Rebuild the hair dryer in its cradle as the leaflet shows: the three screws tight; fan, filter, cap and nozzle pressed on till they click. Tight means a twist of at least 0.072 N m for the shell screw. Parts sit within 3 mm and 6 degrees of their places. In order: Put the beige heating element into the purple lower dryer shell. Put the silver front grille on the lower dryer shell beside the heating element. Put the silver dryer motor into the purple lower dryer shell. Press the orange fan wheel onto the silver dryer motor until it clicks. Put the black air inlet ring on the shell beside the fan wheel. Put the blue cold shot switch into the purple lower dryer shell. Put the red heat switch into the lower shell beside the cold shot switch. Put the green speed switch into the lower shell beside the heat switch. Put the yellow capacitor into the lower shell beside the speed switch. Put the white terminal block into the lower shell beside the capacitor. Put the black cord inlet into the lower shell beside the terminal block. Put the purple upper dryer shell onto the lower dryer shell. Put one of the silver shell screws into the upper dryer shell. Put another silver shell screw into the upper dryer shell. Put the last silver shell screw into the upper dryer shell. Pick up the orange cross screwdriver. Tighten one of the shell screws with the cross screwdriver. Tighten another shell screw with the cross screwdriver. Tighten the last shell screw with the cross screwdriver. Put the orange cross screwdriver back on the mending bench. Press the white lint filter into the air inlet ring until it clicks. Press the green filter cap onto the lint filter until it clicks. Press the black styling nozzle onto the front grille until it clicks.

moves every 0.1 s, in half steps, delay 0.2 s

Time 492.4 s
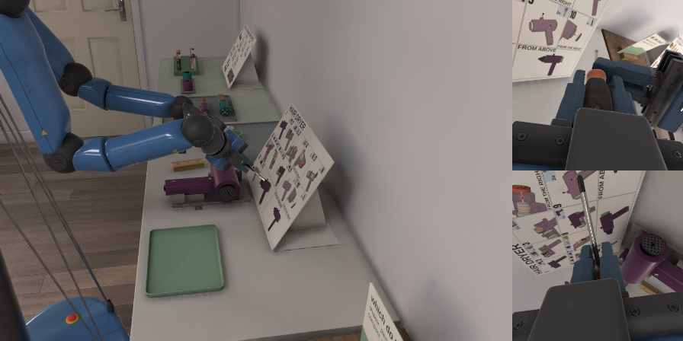C530 R496646522547569554436569467006e390619489 L490641527571535439469438428030e371602572

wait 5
L500496500499500498520
hold
hold
L500498500
hold
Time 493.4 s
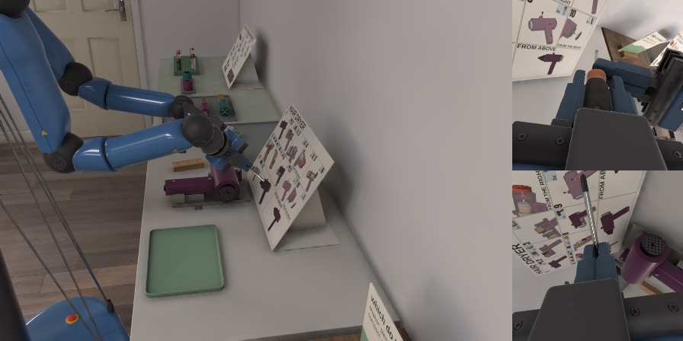C530 R496645522547569554436569468005e390619489 L490641527571536439469438428030e371602573

hold
hold
L490496508
L474488521
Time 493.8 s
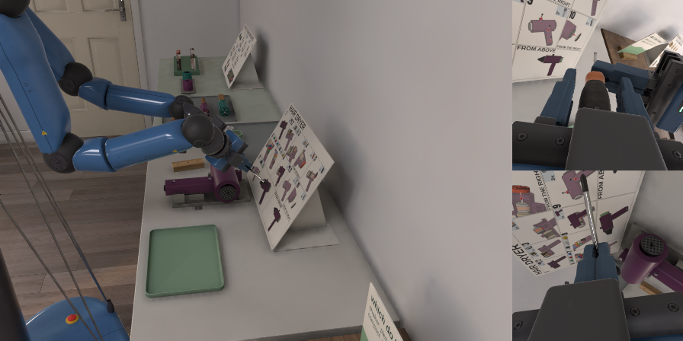C530 R496646522547570554435569468005e390619489 L490641527571535439469438428050e371602573

L461480532
L454476537
L451476540
L451476540
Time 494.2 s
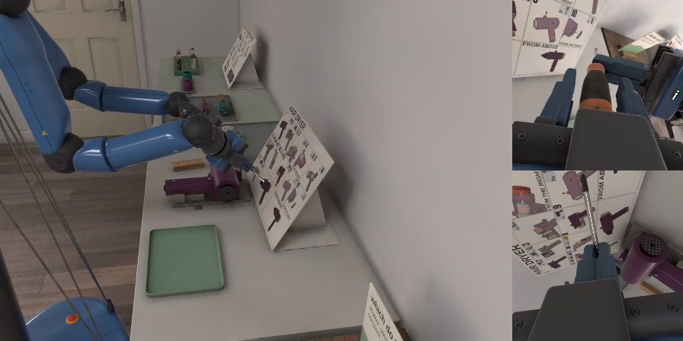C530 R496646522547570554435569468005e390619489 L484638532571535439469438428050e361608576

L462472551500496500500
L478468566500492500500
R499506485495498498500 L496472585500488500500
R497514465487494494500 L508482600498484501500
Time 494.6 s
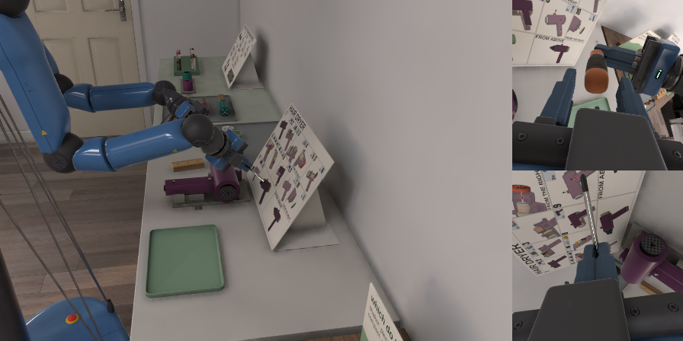C530 R496646522547569554435569468005e390619489 L474632543573535441471438427050e351613579

R493526438477488492500 L513498602498482501500
R491534416466484489500 L513508596500482500500
R488538402462480489500 L510514577502486499500
R486542396460478490500 L506516554500490500500
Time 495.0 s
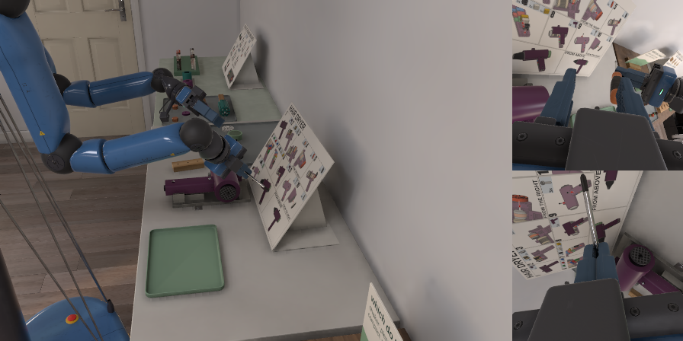C530 R495650512547574548442567455005e388619488 L476630565579535450480437425050e350614584

R486544396461476494500 L503512529500494500500
R486542396460474496500 L502506510
R488542395461472498500
R486542396464470501500
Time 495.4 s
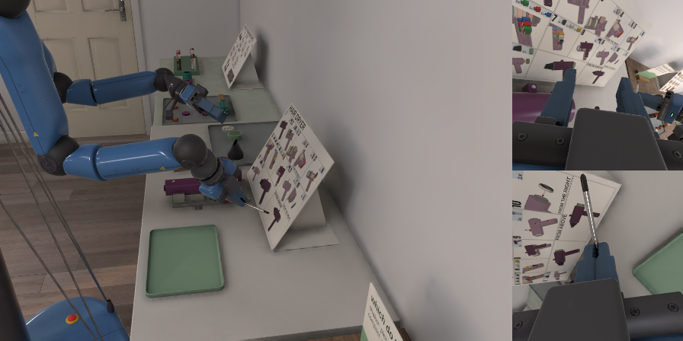C530 R492659490545583533457553427005e388619486 L477633575582535455485438423050e350613586

R486542396465470505500
R484542397466470507500
R486540396469468508500
R485540399469466510500
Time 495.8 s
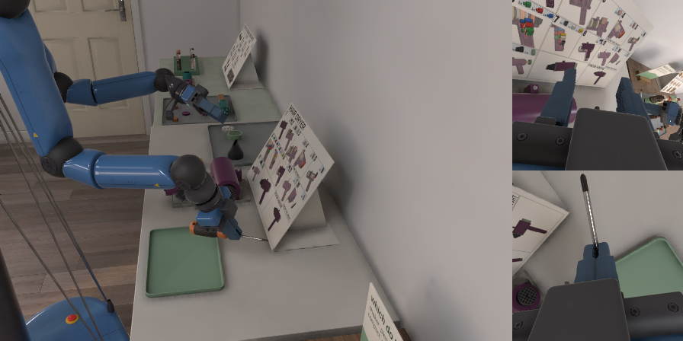C530 R490669467538590520476531408005e393618482 L477633575582535455485438423050e350613586

R484540397472464511500
R484540397475464512500
R487542411479470512500
R490548435485478510500
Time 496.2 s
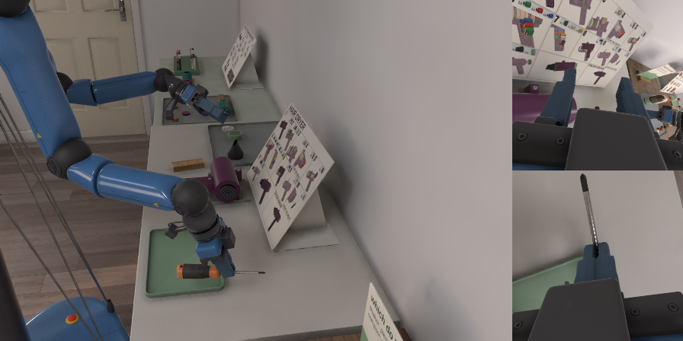C530 R486678444528596509501509400005e400616475 L477633575582535455485438423050e350613586

R494548462492486507500
R497542486
R499526498
R501510502497500499500
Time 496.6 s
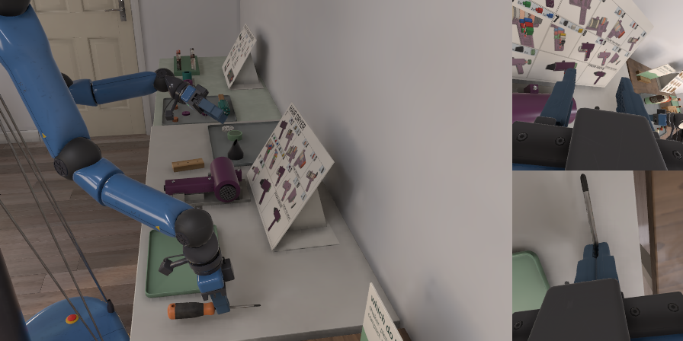C530 R484689432520598504515501401005e406613470 L477633575582535455485438423050e350613586

hold
R498498501
hold
R500502500
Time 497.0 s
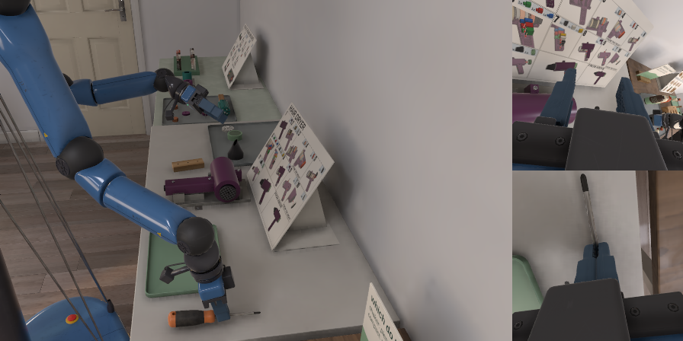C530 R484692432521598503515500401005e406613470 L477633575582535455485438423050e350613586

R500506500
R500508500
R500508500
R500508500
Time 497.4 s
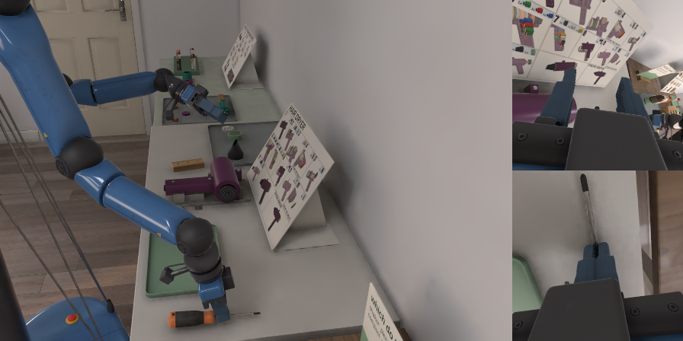C530 R484693432521598503515500401005e406613470 L477633575582535455485438423050e350613586

R499508498
R497506499
hold
hold
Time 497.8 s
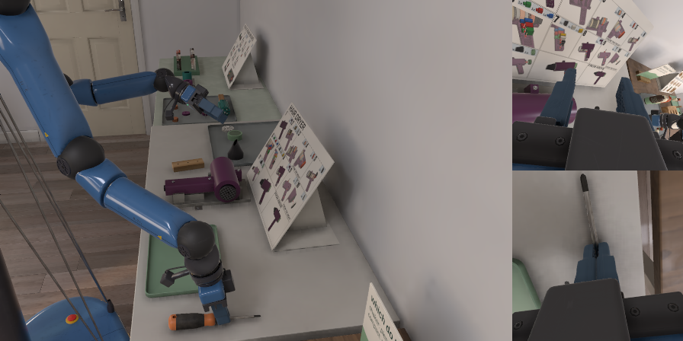C530 R485694432520598503515500401005e407612469 L477632575582535455485438423050e350613586

R500500500500500500500
hold
hold
hold
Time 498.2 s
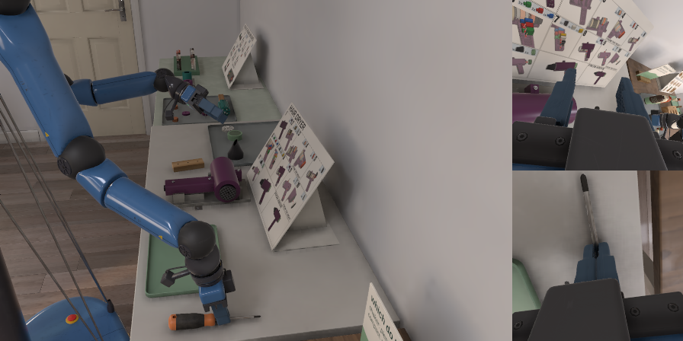C530 R485694432520598503515500401005e407612469 L477633575582535455485438423050e350613586

R499500498500500500524
hold
hold
R500500500
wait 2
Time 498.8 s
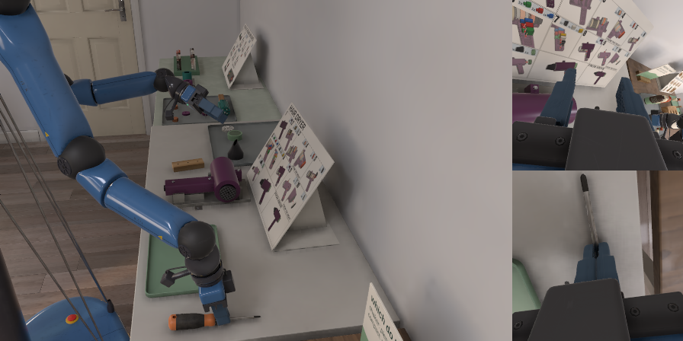C530 R485694432520598503515500401016e407612469 L477633575582535455485438423050e350613586

R500496500 L500500504500498500500
R498482501 L496500523500496500500
R498466501 L491500544500492500500
R498448505500498500500 L486498570500486500500
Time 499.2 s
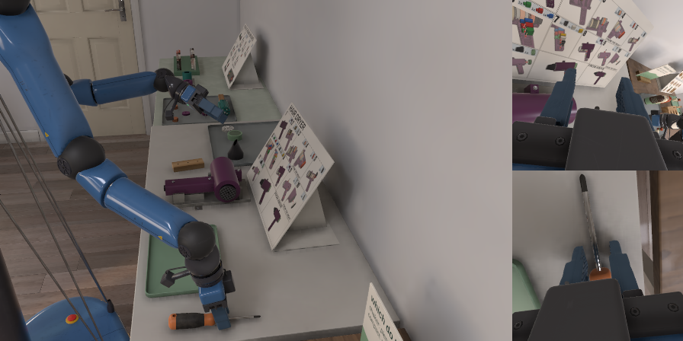C530 R485694432520598503515500401029e407612469 L477633576582535456485438423050e350614586

R501434513499496503500 L482498593500482500500
R503428531498490505500 L480498604499482498500
R503430552495484510500 L480500609500480500500
R504434565495480515500 L480502609500480500500
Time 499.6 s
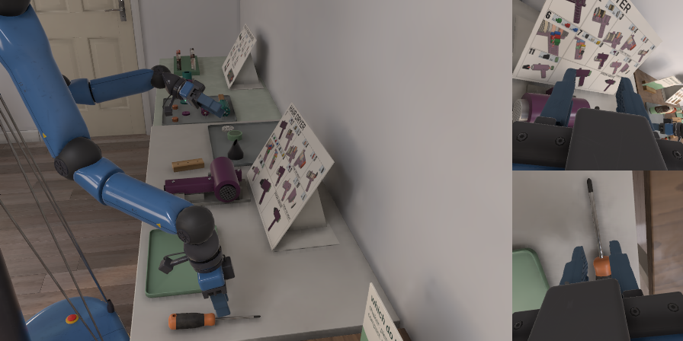C530 R485681434519598502517499402029e404614472 L474632592587535465494438422050e346615589

R507434568495480515500 L481502608500480500500
R506438566496480512500 L481500608500480500500
R504444561496480512500 L480498609500480500500
R503456548498484511500 L479500602500480500500
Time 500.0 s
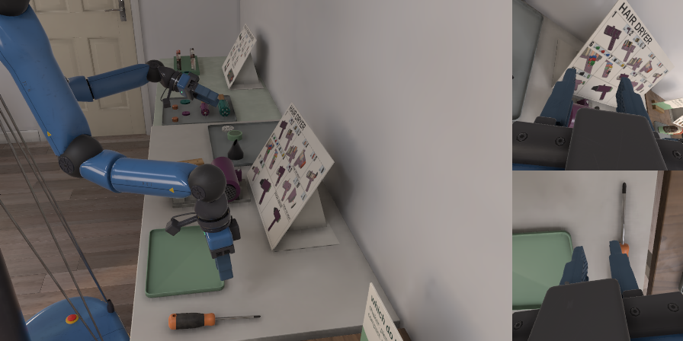C530 R485666447510600500531497405029e406614477 L469633617591535478505438422050e344615594

R504468533498490507500 L481500595500482500500
R502484516500494504500 L486498574500486500500
L491498549500490500500
R500500500 L495500526
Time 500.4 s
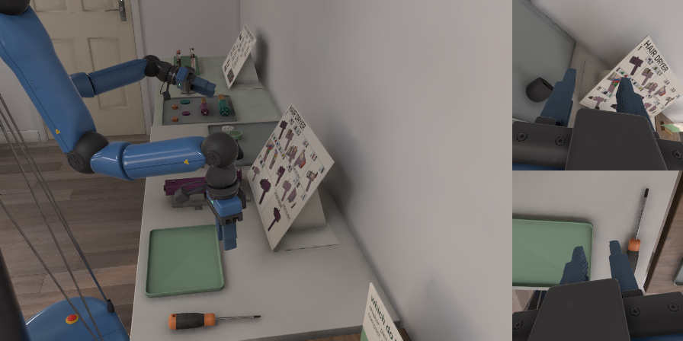C530 R486658457503600499541497409029e409613479 L465633638593535491516437424050e344614599

hold
L500500500500498500500
hold
hold
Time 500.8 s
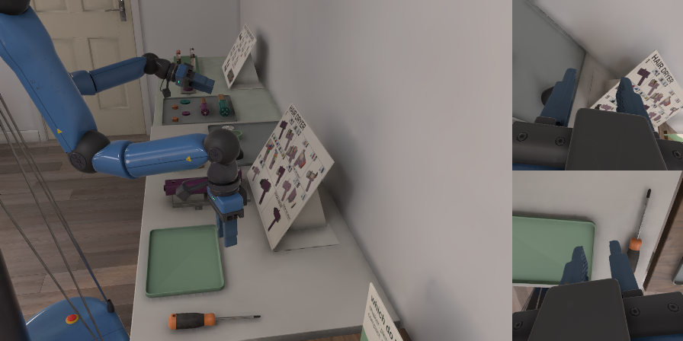C530 R486658457503600499542498409029e409613479 L464633643593535494518437424050e344613600

hold
hold
hold
R501500502
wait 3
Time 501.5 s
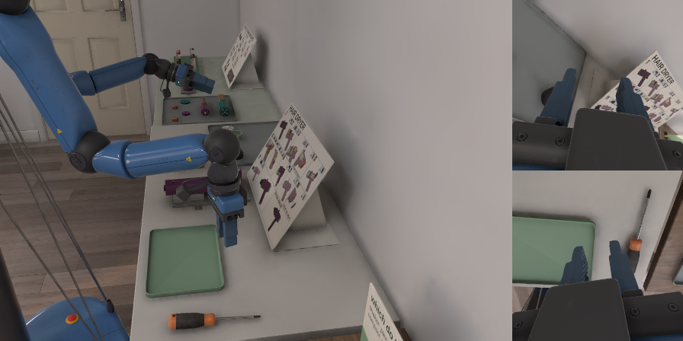C530 R486658457503600499542498409029e409613479 L464633643594535494519437424050e344613600

B501501500
B504504500
B508508500
B513512500
L500502506 B518516500
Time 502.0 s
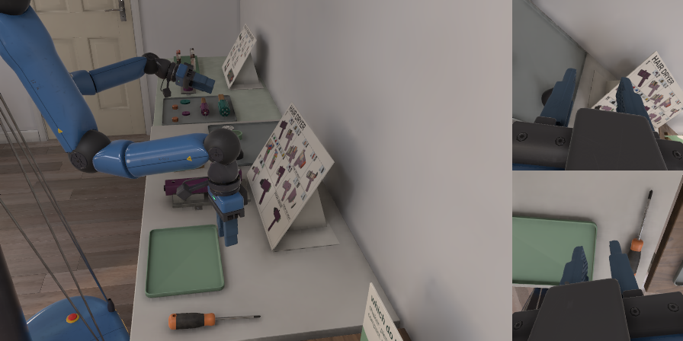C530 R486658459503600499542498409029e409613481 L464632645594535494519438424050e345613602

B522520500
B525523500
B528525500
B531528500
